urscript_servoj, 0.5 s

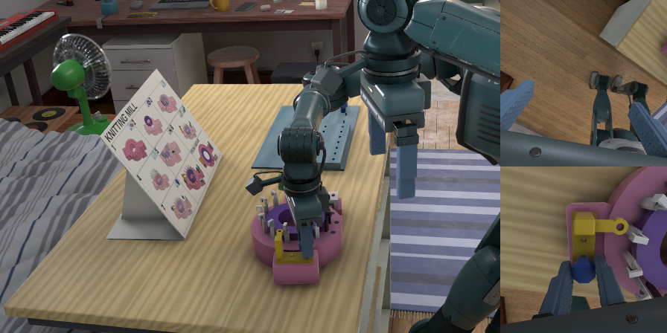R joints 80 7 -83 81 -101 94 72, 461 32 78, 0 -1 -100, 2 -100 1, 26. L joints 152 56 -121 94 -57 110 -145, 387 331 388, 0 0 -100, 0 -100 0, 110. Torso joints 388. Base. Camera 608 1077 800, -5 -89 -46, -99 11 -10
servoj([1.3933, 0.1244, -1.4532, 1.4216, -1.7644, 1.6439, 1.2625]) # right
rq_move(196) # right
servoj([2.6452, 0.9745, -2.1164, 1.6391, -0.9870, 1.9175, -2.5358]) # left
rq_move(0) # left
set_torso([0.388])
set_base([0.000, 0.000, 0.0000])

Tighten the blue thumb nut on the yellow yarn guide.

servoj([1.3879, 0.1255, -1.4459, 1.4196, -1.7696, 1.6496, 1.3899]) # right
rq_move(255) # right
servoj([2.6449, 0.9737, -2.1163, 1.6390, -0.9868, 1.9173, -2.5354]) # left
set_base([0.000, 0.000, -0.0001])
